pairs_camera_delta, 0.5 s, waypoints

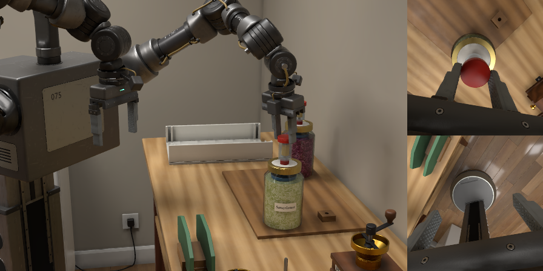R -202 -4 1399, 0 95 30, -55 25 -80, 110. L 219 2 1631, 11 92 39, 66 22 -72, 42. Base. Camera 764, 0 -95 -30

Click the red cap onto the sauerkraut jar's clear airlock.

R: position x=-1 y=+0 z=+0 | L: position x=+0 y=+0 z=+0 grip=+16 | base forward=+0 left=+0 turn_left=+0.0
